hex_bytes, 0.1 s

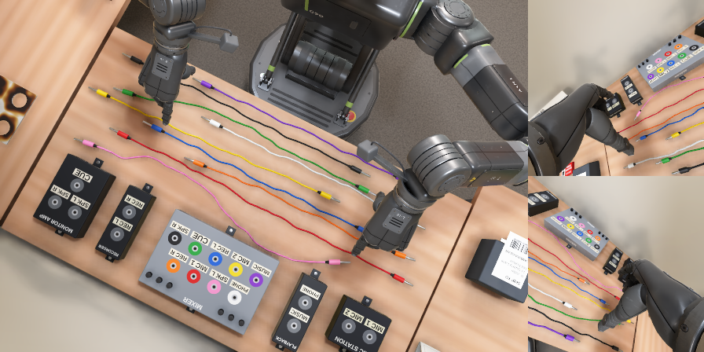R -164 884 259, 0 100 1, -43 1 -90, 72, tips 15 -12 123, 15 105 124, 6 43 74, -10 39 67, -21 38 60. L 207 850 0, 0 100 0, 43 -1 90, 72, tips 15 12 123, 15 -106 124, 6 -44 75, -10 -40 66, -22 -39 60. Base. Camera 1150, 1 99 11, 100 -1 0

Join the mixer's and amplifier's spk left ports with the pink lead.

8067F57FA80080080041180080080080080080080080080080180C7F87FE80E7F97FA80B7FB80080080040A80080080080080080080080080080080080080080080086A8257E8
